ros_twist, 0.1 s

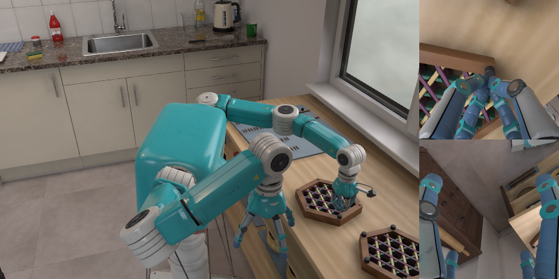R 302 -445 345, 0 0 -100, 83 56 0, 126, tips 0 -73 123, 72 0 123, 0 72 123, -72 0 123. L 566 -18 79, 1 0 -100, 19 -98 0, 0, tips 0 6 124, 7 0 124, 0 -6 124, -7 0 124. Base. Camera 292 -1094 974, -14 85 -51, 99 15 -3

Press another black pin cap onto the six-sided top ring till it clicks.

right_twist: {linear: {x: 0.000, y: 0.000, z: 0.000}, angular: {x: 0.00, y: 0.00, z: 0.00}}
right_gripper: {position: 0.126}
right_thumb: {thumb_x: 0.000, thumb_y: 0.000, thumb_z: 0.000}
right_index: {index_x: 0.000, index_y: 0.000, index_z: 0.000}
right_middle: {middle_x: 0.000, middle_y: 0.000, middle_z: 0.000}
right_ring: {ring_x: 0.000, ring_y: 0.000, ring_z: 0.000}
left_twist: {linear: {x: 0.006, y: 0.001, z: 0.009}, angular: {x: 0.00, y: 0.00, z: 0.00}}
left_gripper: {position: 0.000}
left_thumb: {thumb_x: 0.000, thumb_y: -0.010, thumb_z: -0.011}
left_index: {index_x: -0.011, index_y: 0.000, index_z: -0.011}
left_middle: {middle_x: 0.000, middle_y: 0.011, middle_z: -0.010}
left_ring: {ring_x: 0.011, ring_y: 0.000, ring_z: -0.009}
cmd_vel: {linear: {x: 0.000, y: 0.000}, angular: {z: 0.00}}
